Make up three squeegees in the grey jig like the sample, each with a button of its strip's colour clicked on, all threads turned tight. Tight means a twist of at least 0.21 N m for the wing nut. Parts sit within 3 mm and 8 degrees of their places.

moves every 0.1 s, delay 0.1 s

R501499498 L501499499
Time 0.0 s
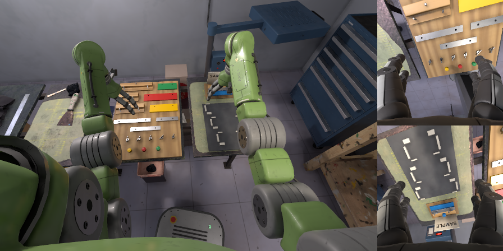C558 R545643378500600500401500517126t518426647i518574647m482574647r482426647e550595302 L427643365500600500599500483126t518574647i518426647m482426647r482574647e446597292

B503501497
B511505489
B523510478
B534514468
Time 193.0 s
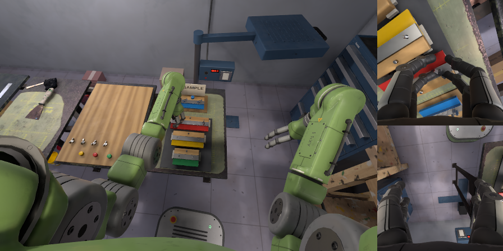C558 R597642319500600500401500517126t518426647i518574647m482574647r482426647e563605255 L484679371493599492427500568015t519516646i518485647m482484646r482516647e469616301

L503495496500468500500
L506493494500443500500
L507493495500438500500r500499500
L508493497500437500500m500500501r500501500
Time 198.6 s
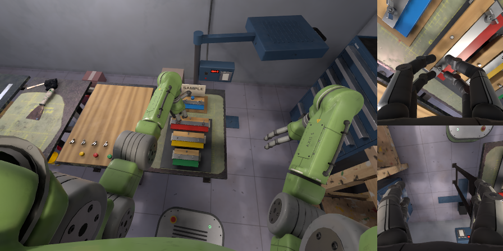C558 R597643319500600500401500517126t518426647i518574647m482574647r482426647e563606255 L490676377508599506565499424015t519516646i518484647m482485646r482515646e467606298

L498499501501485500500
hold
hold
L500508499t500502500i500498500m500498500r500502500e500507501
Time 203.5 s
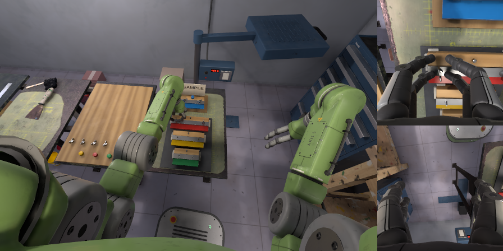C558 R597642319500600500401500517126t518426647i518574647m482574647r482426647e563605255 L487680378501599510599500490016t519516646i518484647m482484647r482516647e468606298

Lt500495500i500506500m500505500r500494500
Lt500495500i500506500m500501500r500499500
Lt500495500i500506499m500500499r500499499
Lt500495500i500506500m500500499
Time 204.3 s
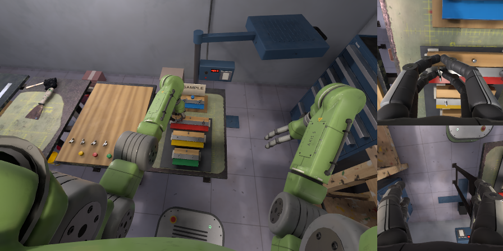C558 R597642319500600500401500517126t518426647i518574647m482574647r482426647e563605255 L487680378501599510599500490000t519506646i518495646m482488646r482511647e468606298

L502500498500523500500m500505498
L505502497500544500500m500503499
L506502495500556500500
L505503493500559500500t500497498i500504498m500503499r500497499
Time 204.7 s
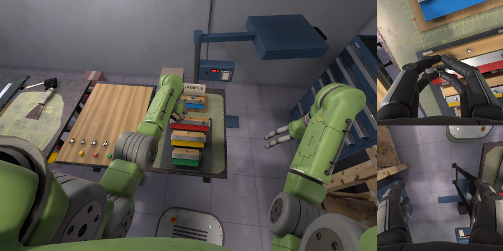C558 R597642319500600500401500517126t518426647i518574647m482574647r482426647e563605255 L489679378505599509587500451000t519507646i518494646m482491645r482508645e467606298

L504503492500559500500
L503503491499559500500t500497499
L501503491499558500500
Re500499501 L499502491499559500500e500507505
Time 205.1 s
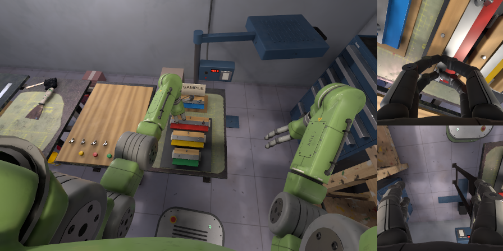C558 R597642319500600500401500517126t518426647i518574647m482574647r482426647e563605255 L491679375510600502522500403000t519507646i518494646m482491645r482508645e467608299

L498502491500559499500t500498499
L497502491500559499500
L495502492499558500500
L494502493499559500500
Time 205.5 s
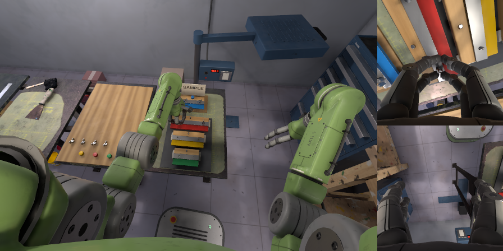C558 R597642319500600500401500517126t518426647i518574647m482574647r482426647e563605255 L491679372509599495443500417000t519507646i518494646m482491645r482509645e467610300

L493502494499559500500
L492502496500559500500
L491502497500559500500
L491502499499559500500r500495499
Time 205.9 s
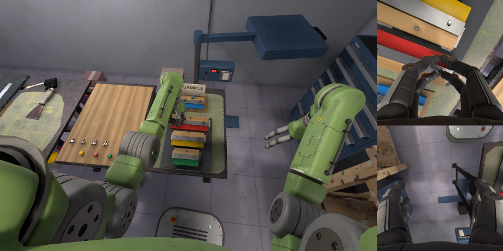C558 R597642319500600500401500517126t518426647i518574647m482574647r482426647e563605255 L488679370501600490401500486000t519507646i518494646m482490645r482510646e468612301

L492502501499559500500m500504499
L493502502499556500500
L495502501500536500500
L498502499500515500500i500503499
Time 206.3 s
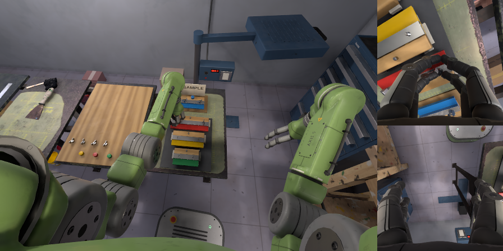C558 R597642319500600500401500517126t518426647i518574647m482574647r482426647e563605255 L484679371494599492420500559000t519507646i518494646m482489646r482512647e469615301

hold
L500502498499502501500
hold
hold
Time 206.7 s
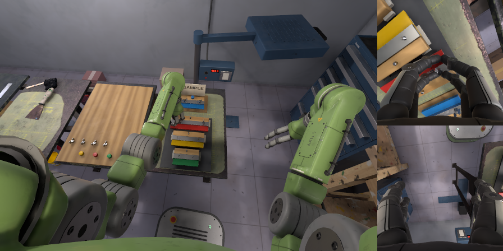C558 R597642319500600500401500517126t518426647i518574647m482574647r482426647e563605255 L484679371493599492423500564000t519507646i518494646m482489646r482513647e469615301

L498503500500522500500
L496503502500539500500
L497502501499532500500
L498502499499514501500i500504498
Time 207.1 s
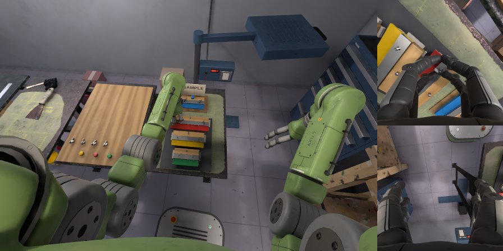C558 R597642319500600500401500517126t518426647i518574647m482574647r482426647e563605255 L483679372492600495446500584000t519507646i518494646m482488646r482514648e469616301

Lt500497499
hold
Lt500498499m500505499
Lt500503500i500498500m500501500r500495498
L499502497499500500500t500510500i500489500m500494500r500503498
L499501497499498500500t500514501i500484501m500489501r500508499
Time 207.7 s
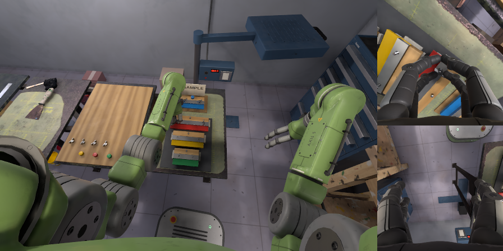C558 R597642319500600500401500517126t518426647i518574647m482574647r482426647e563605255 L483679372491600495450500587000t519508646i518494646m482488646r482514648e469617300

L500500498500495500500t500512501i500486501m500490501r500509500
L501499498500491501500m500492500r500508500
L501498497500487501500t500502500i500496500m500497500r500503500
L501497497500484500500
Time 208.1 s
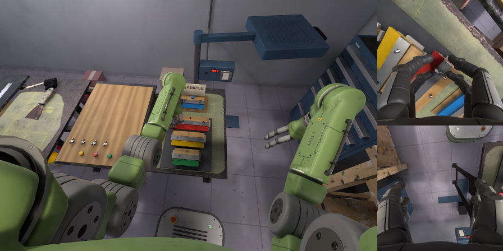C558 R597642319500600500401500517126t518426647i518574647m482574647r482426647e563605255 L483680371491599494444500583028t519522647i518479647m482477647r482523647e469616300

L501496497501483499500m500501500e499499501
L499491497503489497500e496502495
L495485496505496495500e493505489
L482481493505498495500e488506484
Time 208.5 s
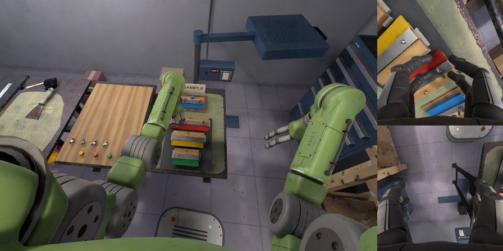C558 R597642319500600500401500517126t518426647i518574647m482574647r482426647e563605255 L484678370494600494428500569030t519523647i518477647m482477647r482524647e468616299

L470482489504496496500
L459487486502494498500
L452492483501493499500
L449495483500493500500
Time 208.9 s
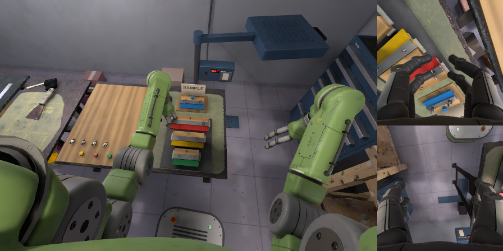C558 R597643319500600500401500517126t518426647i518574647m482574647r482426647e563605255 L473671367500600500424500565030t519523647i518477647m482477647r482523647e462619291

L448497482499493500500
L449498482499493501500
L449498482500493501500
L449499482500493501500
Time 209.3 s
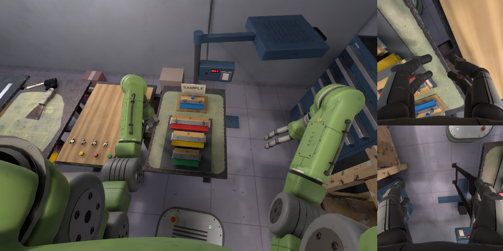C558 R597643319500600500401500517126t518426647i518574647m482574647r482426647e563605255 L452670360501600500418500557030t519523647i518477647m482477647r482523647e455620284

L449500482500494500500
L449502483500494500500
L449504482499494501500
L450507483499493501500
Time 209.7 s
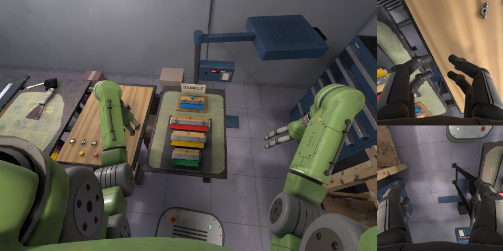C558 R597643319500600500401500517126t518426647i518574647m482574647r482426647e563605255 L431670353501600500413501549030t519523647i518477647m482477647r482523647e450622280

L451510483500493501500
L455511484500494501500
L461511486500495501500
L469509489500495501500
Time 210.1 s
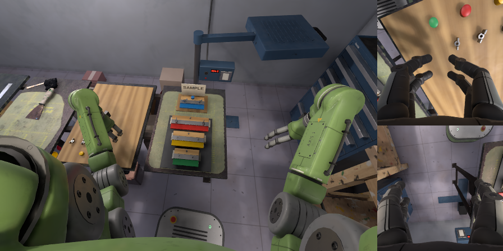C558 R597643319500600500401500517126t518426647i518574647m482574647r482426647e563605255 L411674346501600500409501540030t519523647i518477647m482477647r482523647e444623278

L477507491500496501500
L486504494
L492502496
hold
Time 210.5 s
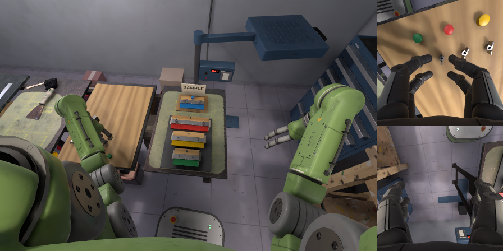C558 R597642319500600500401500517126t518426647i518574647m482574647r482426647e563605255 L400678343501600500407501536030t519523647i518477647m482477647r482523647e441624279

hold
hold
hold
hold
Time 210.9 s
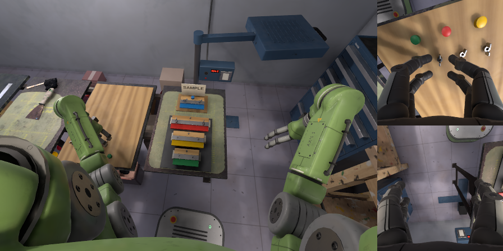C558 R597643319500600500401500517126t518426647i518574647m482574647r482426647e563605255 L399678343500600500407500536030t519523647i518477647m482477647r482523647e441624279

hold
L501499499
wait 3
L500505500500498500500t500494500i500505500m500505500r500495500
L501510500
L501513500500498500500t500494500i500505500m500505500r500495500
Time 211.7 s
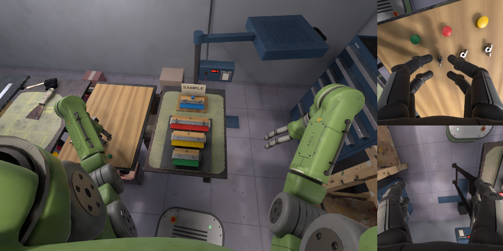C558 R597643319500600500401500517126t518426647i518574647m482574647r482426647e563605255 L399679343500600499406500534024t519519647i518479647m482479647r482521647e441624279

L501513500t500494500i500505500m500505500r500495500
L500512500501499500500t500494500i500505500m500505500r500495500
L500510499t500494500i500505500m500505500r500495500
L500507499t500494500i500505500m500505500r500495500
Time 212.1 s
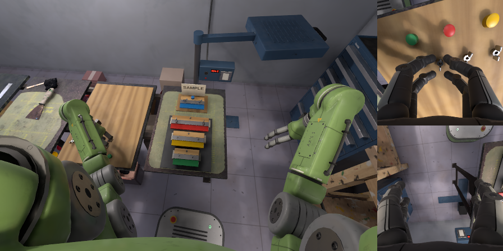C558 R597643319500600500401500517126t518426647i518574647m482574647r482426647e563605255 L400685343500600500405500533011t519512647i518485647m482485647r482515647e441626278

L501506499t500494500i500505500m500505500r500495500
L500504499t500495500i500505500m500505500r500495500
L500501499i500506500m500505500r500495500
Li500506500m500505500r500494500
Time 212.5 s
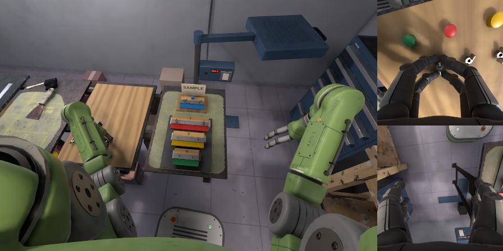C558 R597643319500600500401500517126t518426647i518574647m482574647r482426647e563605255 L399687343500600500405500533000t519505647i518490647m482491647r482510647e441627278

Lt500497499i500503499m500503499r500497499
Lt500493497i500506496m500508496r500492496
L500498499t500491495i500510494m500512493r500488493
L500489499i500511494r500488494
